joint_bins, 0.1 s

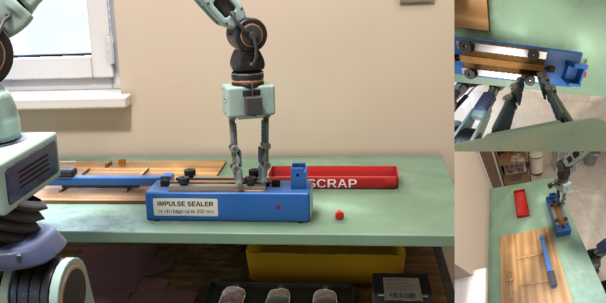R joints 39 44 -16 98 18 41 94, 356 -401 100, 0 1 -100, 36 -93 -1, 36. Torso joints 417. Base. Camera -1110 -613 504, 96 17 -23, 16 -99 -5

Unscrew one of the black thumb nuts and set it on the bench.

128 128 128 128 128 128 128 23 128 128 128 128
